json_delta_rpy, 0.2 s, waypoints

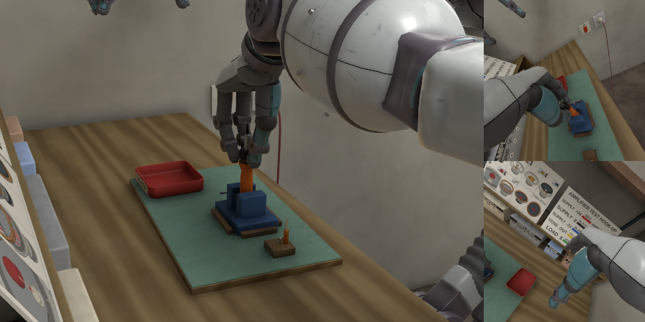R 535 -450 315, 0 0 -100, 100 0 0, 119, tips 21 -14 152, 30 130 154, 6 130 155. L 489 -203 126, -1 0 -100, -1 100 0, 14, tips 21 -40 153, 33 -75 154, 9 -73 155. Camera 963 510 451, -51 -78 -37, -84 54 2

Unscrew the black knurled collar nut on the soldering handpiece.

{"right": {"position": {"x": -0.2, "y": 0.2, "z": 0.4}, "rotation": {"roll": -0.1, "pitch": 0.0, "yaw": 0.0}}, "left": {"position": {"x": -1.1, "y": -0.2, "z": 0.8}, "rotation": {"roll": -0.1, "pitch": -0.2, "yaw": 19.3}, "grip": 0.00, "thumb": {"thumb_x": 1.8, "thumb_y": -10.6, "thumb_z": -2.8}, "index": {"index_x": -0.9, "index_y": 6.1, "index_z": -1.9}, "middle": {"middle_x": -0.5, "middle_y": 6.6, "middle_z": -3.1}}}
